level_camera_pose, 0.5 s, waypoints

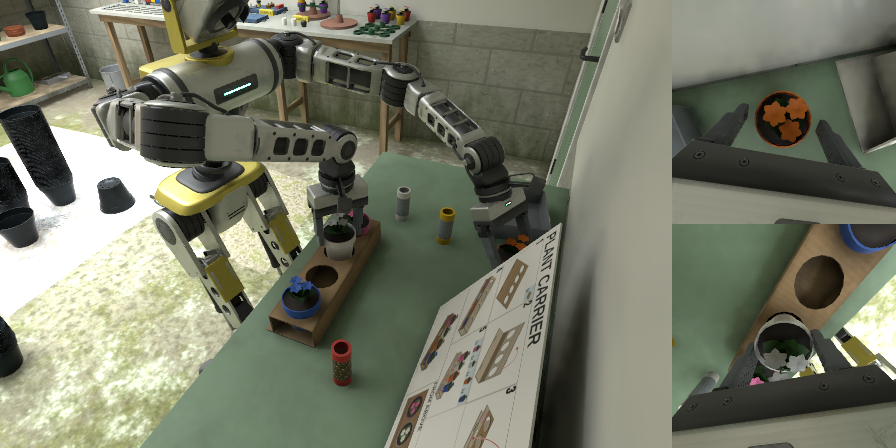R -13 568 690, 0 100 0, -93 0 -37, 72. L 338 594 646, 32 85 -42, -80 0 -60, 93. Base. Camera 664, -2 62 79, 100 3 0
R497642422500600500407500463072 L585648411532585458420500440093 B500500500

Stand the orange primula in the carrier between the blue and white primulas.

R497649422500600500407500463069 L585650411532585458420500440070
